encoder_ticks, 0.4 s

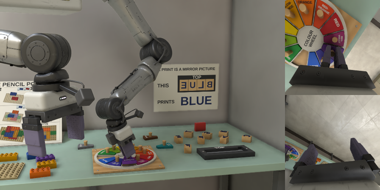R joints 50 21 -72 74 -125 78 22, 550 -104 233, 2 6 -100, 45 -89 -5, 94. L joints 17 36 -82 94 16 -83 -19, 239 239 56, 2 38 -92, 100 -5 0, 13. Torso joints 602. Base. Camera 1134 -282 413, -83 54 -15, 54 84 -1
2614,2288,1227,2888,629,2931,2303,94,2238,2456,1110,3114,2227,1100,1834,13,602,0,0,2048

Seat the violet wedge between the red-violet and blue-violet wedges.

2614,2288,1227,2888,629,2931,2303,94,2237,2454,1110,3110,2226,1103,1834,0,602,0,0,2048
